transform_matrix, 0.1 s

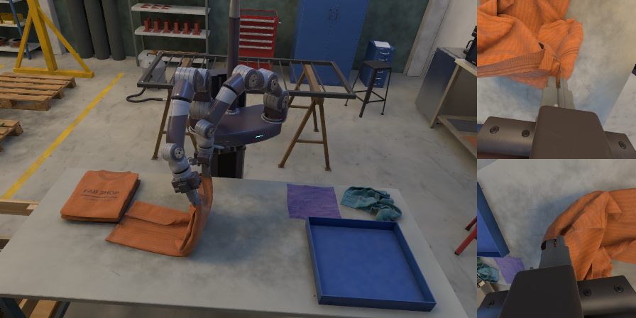R 464 -333 1103, 26 28 -92, -41 -83 -37, 2. L 287 -243 1087, 0 0 -100, -88 47 0, 4. Base. Camera 1332 -544 1952, -75 32 -58, 36 93 5
right matrix: 0.872 -0.413 0.265 0.464 -0.478 -0.834 0.275 -0.333 0.107 -0.367 -0.924 1.103; gripper: 0.002
left matrix: -0.471 -0.882 -0.001 0.287 -0.882 0.471 0.001 -0.243 0.000 0.002 -1.000 1.087; gripper: 0.004
base: 0.000 0.000 0.000

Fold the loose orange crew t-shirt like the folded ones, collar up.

right matrix: 0.872 -0.412 0.265 0.465 -0.478 -0.834 0.275 -0.331 0.108 -0.367 -0.924 1.102; gripper: 0.005
left matrix: -0.470 -0.883 -0.001 0.288 -0.883 0.470 -0.001 -0.242 0.001 0.001 -1.000 1.086; gripper: 0.006
